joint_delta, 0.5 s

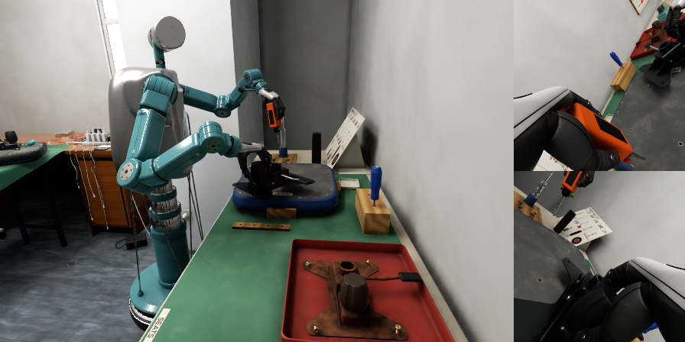R joints -17 30 52 122 82 -75 -41, 355 -444 178, 34 11 -93, 85 39 35, 48, tips 15 11 124, 24 74 125, 6 74 126. L joints 71 9 -49 94 55 -78 6, 527 -61 292, 9 -15 -98, -52 84 -17, 36, tips 16 -22 124, 21 -73 126, 4 -74 125. Torso joints 299. Base. Camera 140 -1341 492, 21 92 -32, 97 -24 -5

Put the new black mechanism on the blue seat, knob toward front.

R664603287395563476419485t502532494i498484496m500484494 L500501501503501499501485t503470490i499522494m500508498 B500500500
